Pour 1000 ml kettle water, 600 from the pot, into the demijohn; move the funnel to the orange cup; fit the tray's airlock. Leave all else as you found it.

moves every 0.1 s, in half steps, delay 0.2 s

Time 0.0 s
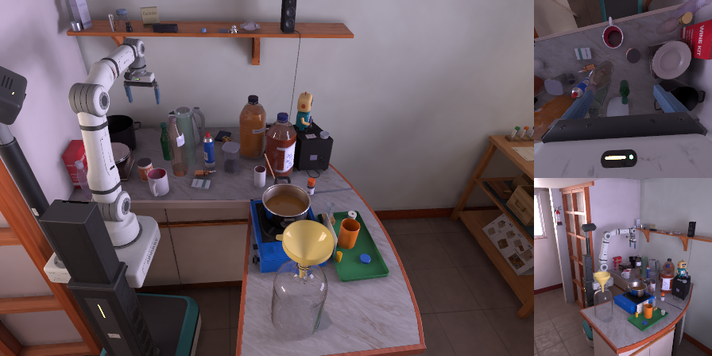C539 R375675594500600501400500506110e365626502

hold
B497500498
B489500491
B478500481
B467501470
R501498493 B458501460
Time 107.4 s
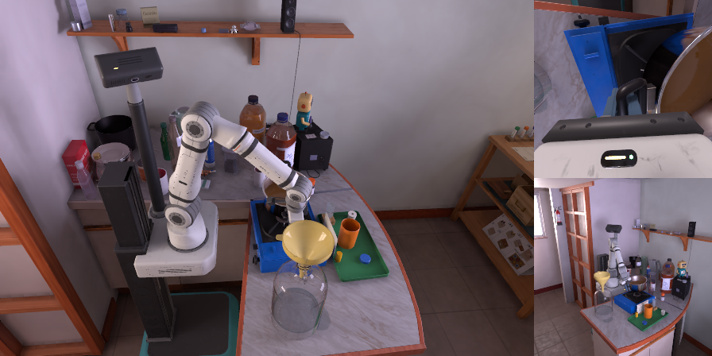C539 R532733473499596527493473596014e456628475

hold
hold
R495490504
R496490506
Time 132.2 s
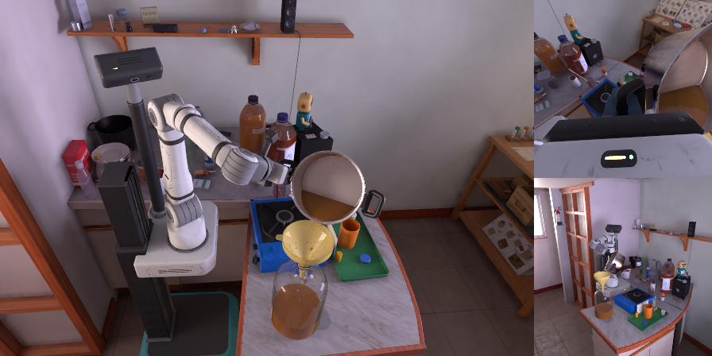C539 R521649447555554564579492439014e431625481

hold
hold
hold
hold
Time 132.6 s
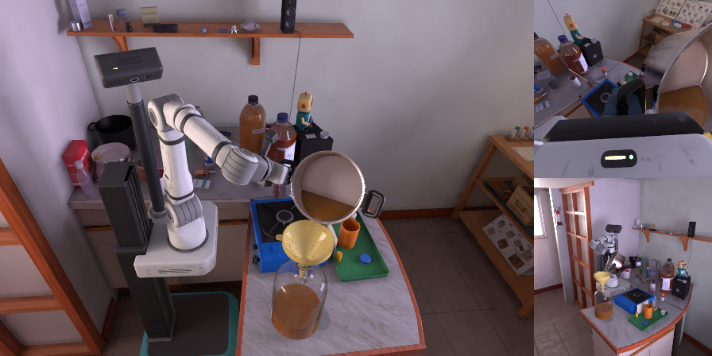C539 R521649447555554564579492439014e431625481

hold
hold
hold
hold
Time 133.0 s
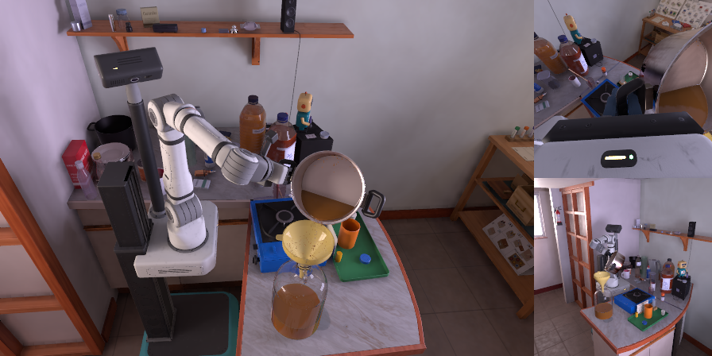C539 R521649447555554564579492439014e431625481

hold
hold
hold
hold
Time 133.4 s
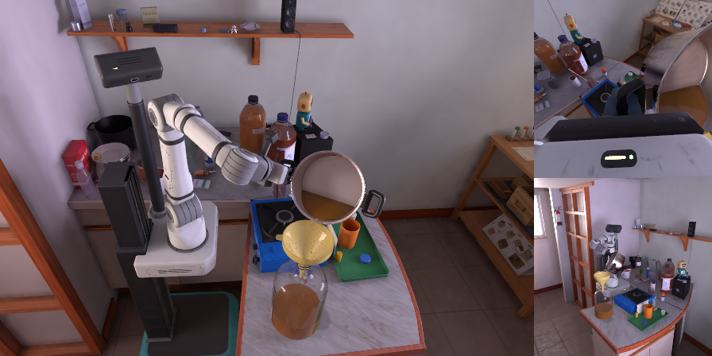C539 R521649447555554564579492439014e431625481

hold
hold
hold
hold
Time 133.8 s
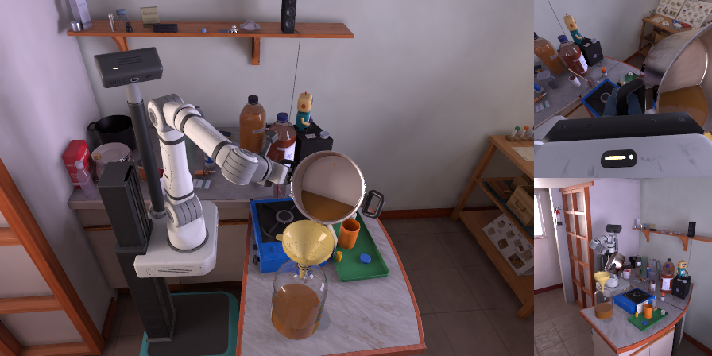C539 R521649447555554564579492439014e431625481

hold
hold
hold
hold
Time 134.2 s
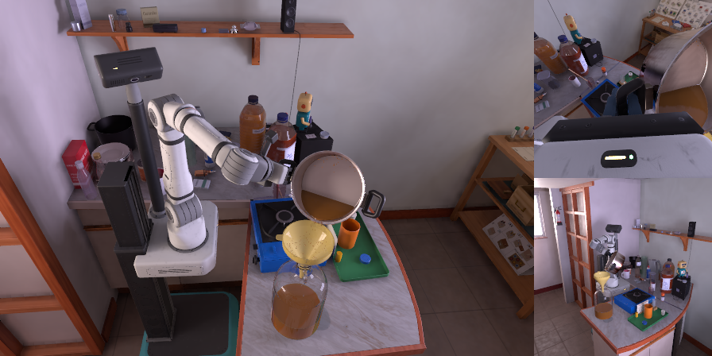C539 R521649447555554564579492439014e431625481

R496494495502498488500
R492492492505498487500
R488492488505498487500
R486492488504498485500
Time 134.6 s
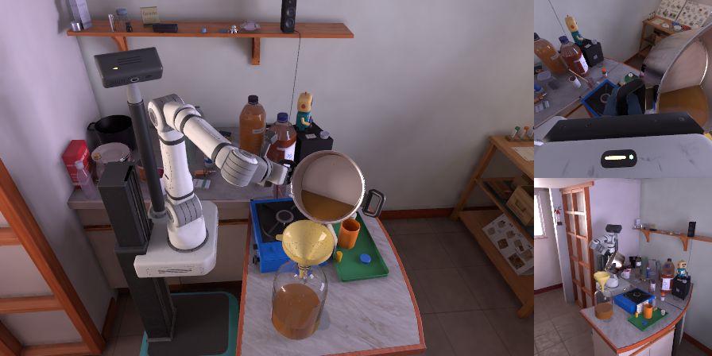C539 R521649447556550566579492440014e432625481

R487494490505498487500
R490494491506498489500
hold
hold
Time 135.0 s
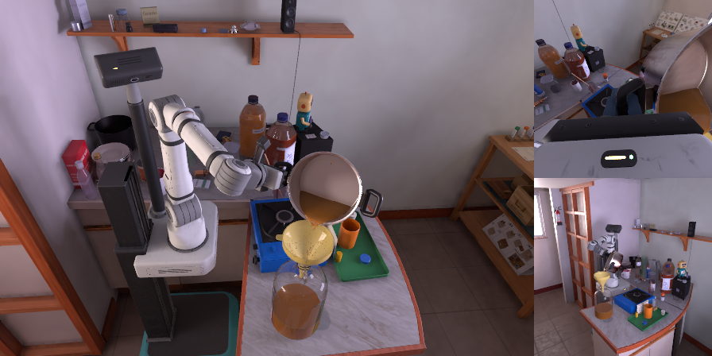C539 R518649445557544569580492440014e432625480

hold
hold
R499496498499500494500
hold
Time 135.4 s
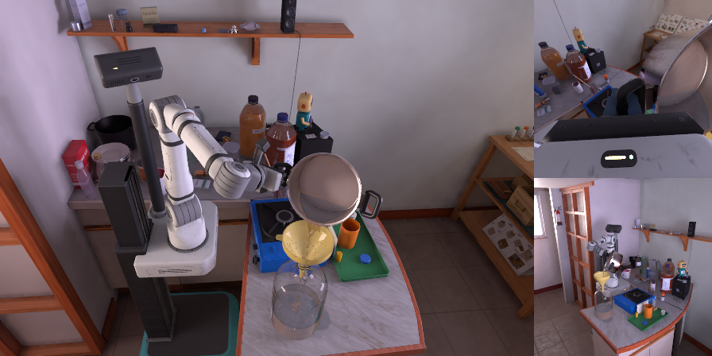C539 R518649444557544570580492440014e432625480

hold
hold
R499496503493500494500
R502498506488500497500
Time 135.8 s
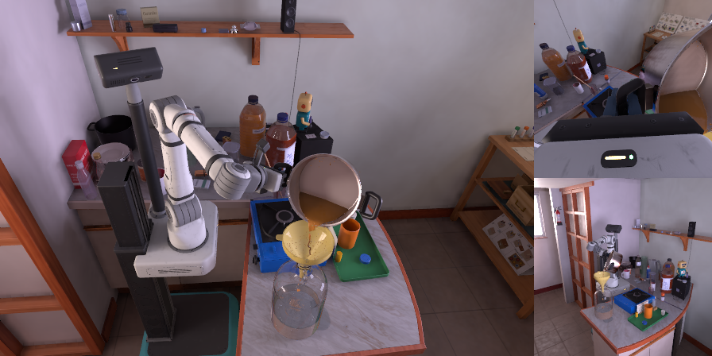C539 R518649444557543570580493440014e433625479

R504496509482500499500
R505494511478500501500
R505492511477500501500
R505492511476500504500
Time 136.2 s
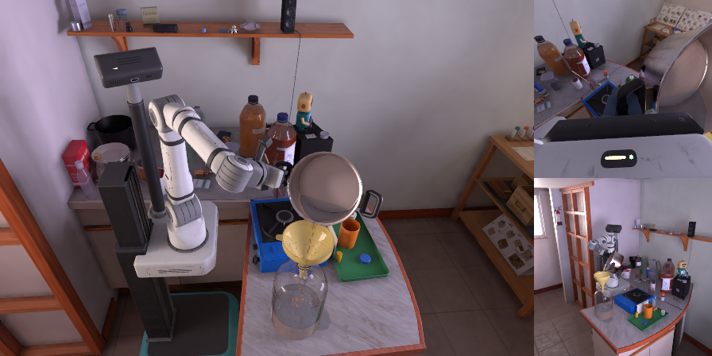C539 R519649446555552566580491441014e431625481

R503490507473500503500
R501488502471498504500
R495488493471498504500
R494492485471500504500
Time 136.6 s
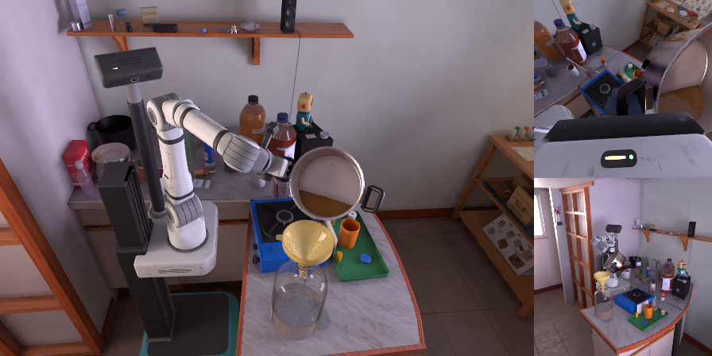C539 R520648448549567555581488443014e430625483

R493496483471500504500
R494498487471498504500
R498500494471498504500
R500504500471498504500
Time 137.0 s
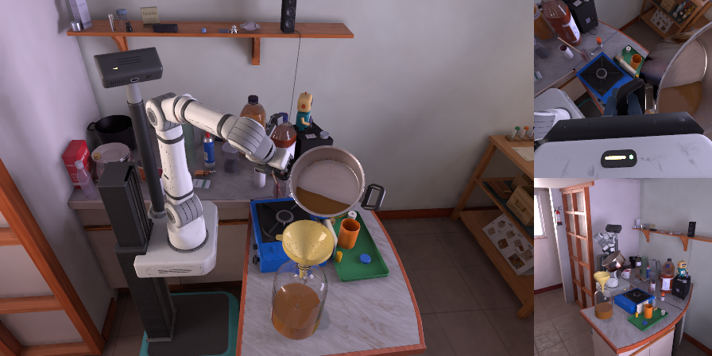C539 R518648445543580542582484445014e429625483

R502504504469500505500
R503504507469500505500
R505504511471498504500
R506504515474498505500
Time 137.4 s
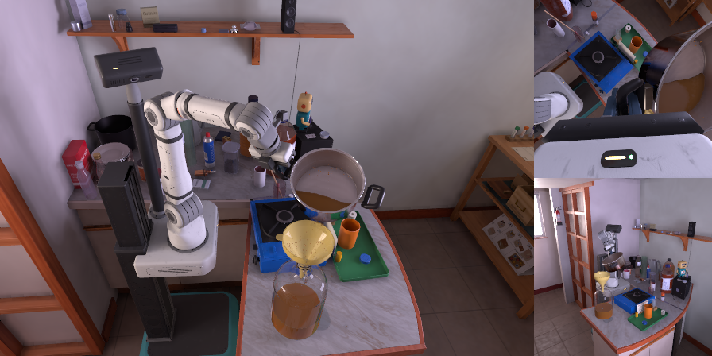C539 R519650445535590525584482448014e428625484

R509504516476498504500
R510504518475498502500
R508508518477498501500
R507508517478498501500
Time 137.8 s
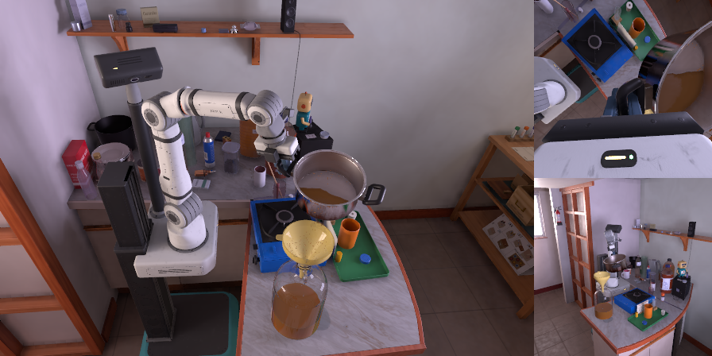C539 R520653449527596510586480452014e426625484

R506508513483498501500
R507504510485498500500
hold
R501496502
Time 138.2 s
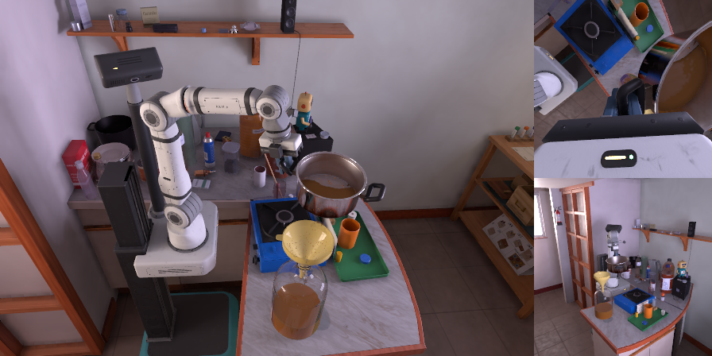C539 R521655452522598499587480455014e426625484

R499494498497500493500
hold
hold
hold
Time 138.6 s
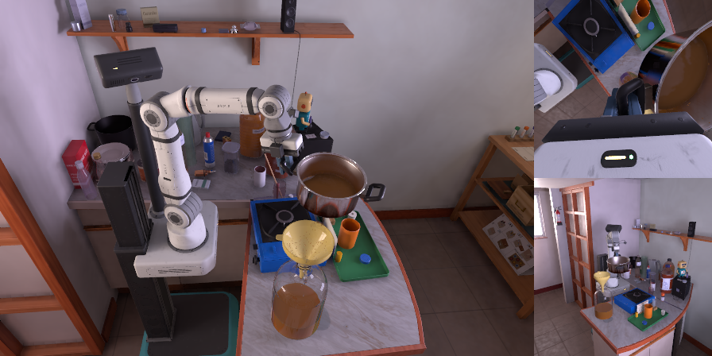C539 R521656452522598498587480456013e426625484

R500494500
R500494500495502493500
hold
R500494500497500493500
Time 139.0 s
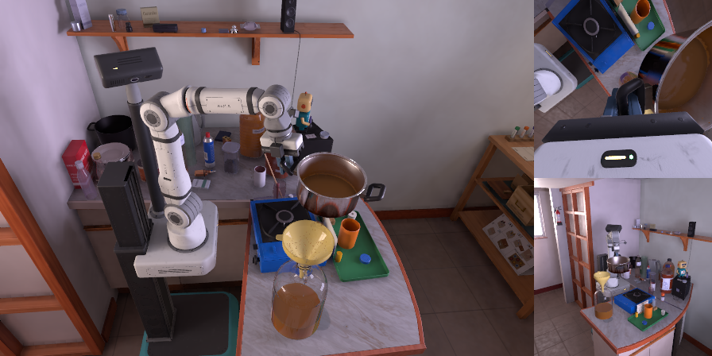C539 R522656452521598498587480456013e426625484

hold
hold
hold
hold
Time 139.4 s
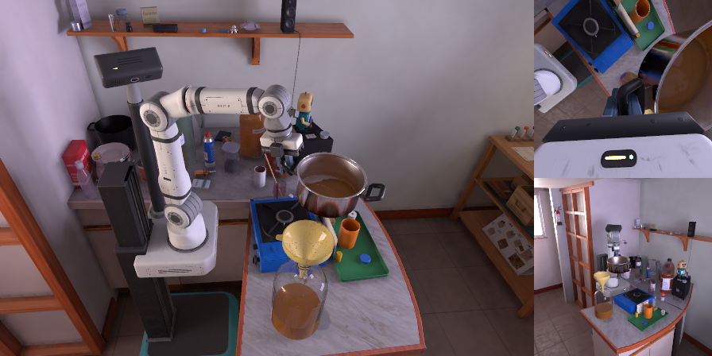C539 R522656452522598498587480456013e425625484

hold
hold
hold
hold
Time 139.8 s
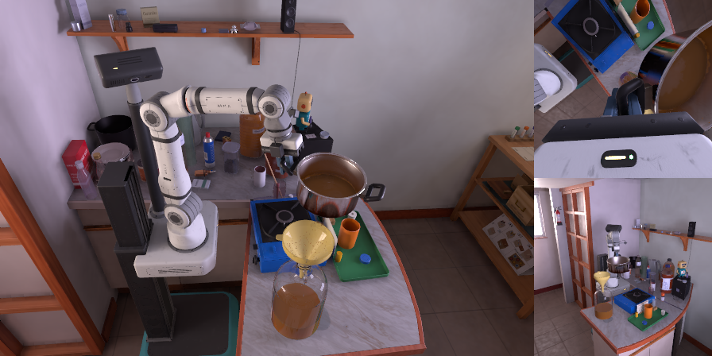C539 R522656452522598498587480456013e425625484

hold
hold
hold
hold
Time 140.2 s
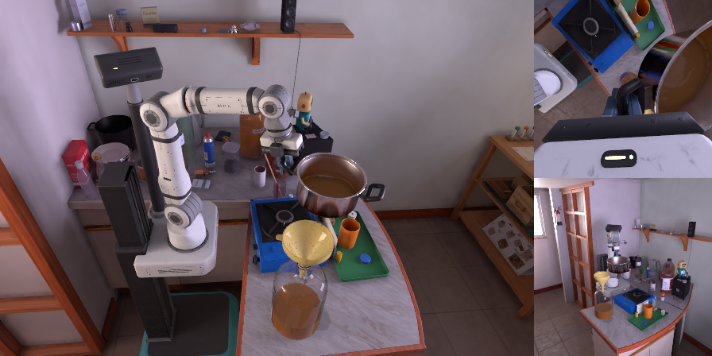C539 R522656452522598498587480456013e425625484

hold
hold
hold
hold
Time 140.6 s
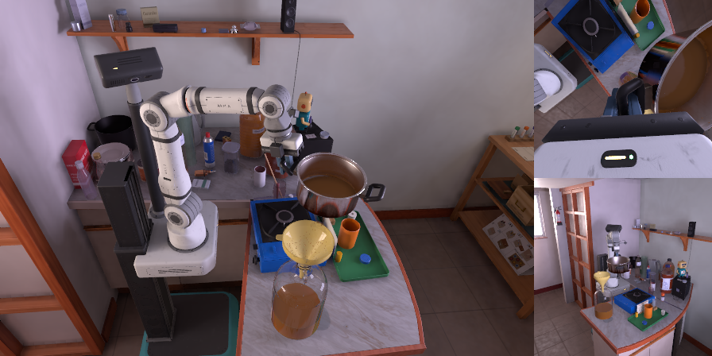C539 R522656452522598498587480456013e425625484

R504500500493488494500
R510506502491478493500
R512510503488470492500
R512510503490472491500
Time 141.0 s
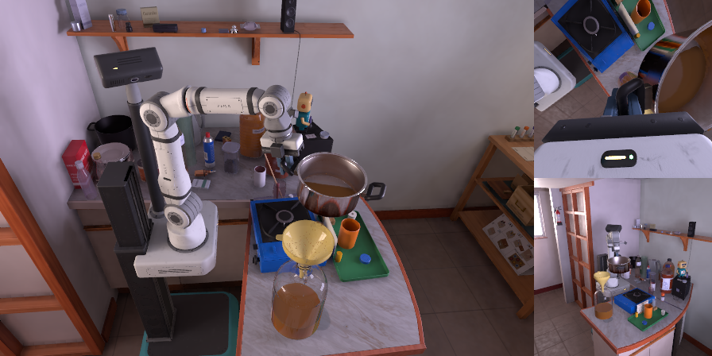C539 R522657452522598497591479463013e426625484

R513514505492470491500
R513520510494468492500
R514528513495464493500
R513532516496462495500
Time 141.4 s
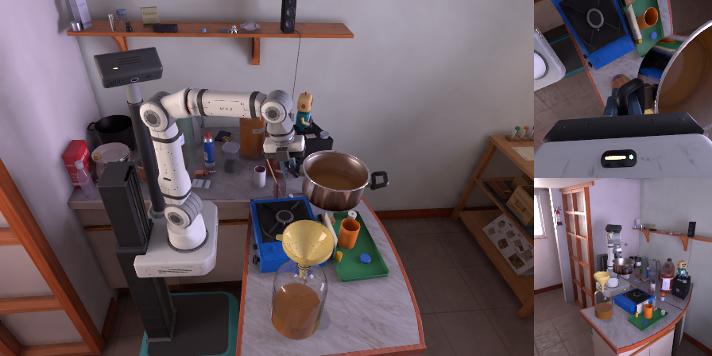C539 R525661453524597498596476486013e426625483

R513534516498462494500
R513534516499464494500
R513536516501464493500
R512540519501462493500
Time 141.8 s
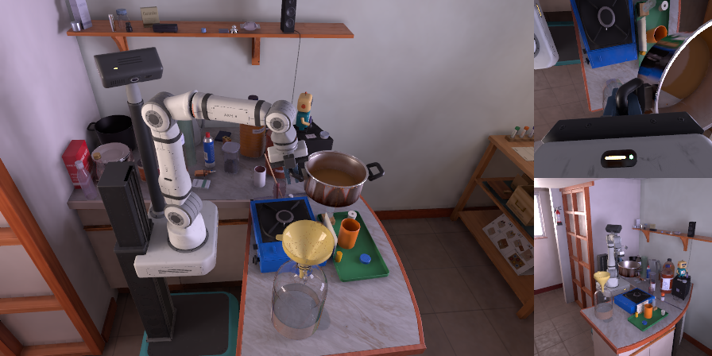C539 R528669457523597503596477514013e427625483

R512542517499462494500
R510544518500462496500
R508548518502462495500
R509552520504462494500
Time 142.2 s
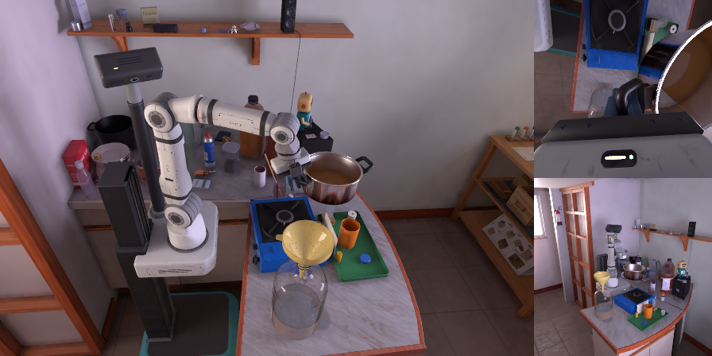C539 R530679460520598508589478541013e430625482

R508556518504464494500
R506556519504464494500
R505558517502462495500
R503556518503462497500
